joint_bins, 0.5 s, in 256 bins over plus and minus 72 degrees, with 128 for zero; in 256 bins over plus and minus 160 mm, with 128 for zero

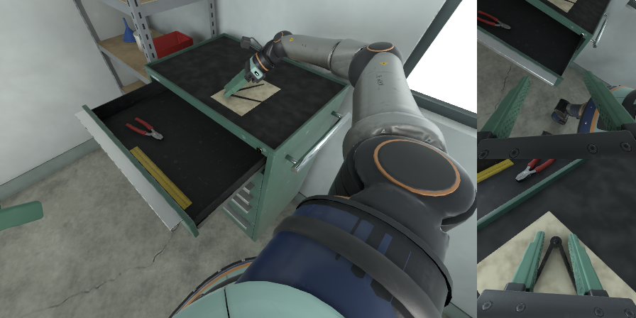R joints 85 71 -99 57 -37 58 -76, 552 -478 124, 54 51 -67, 68 -73 -1, 36. L joints 68 40 -27 132 -80 88 37, 324 53 341, 18 -74 -65, -80 -49 34, 80. Torso joints 374. Camera 92 -54 535, 43 -44 -79, -72 -69 0

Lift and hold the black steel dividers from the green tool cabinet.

128 128 128 128 128 128 128 0 128 128 128 128 128 128 128 255 128
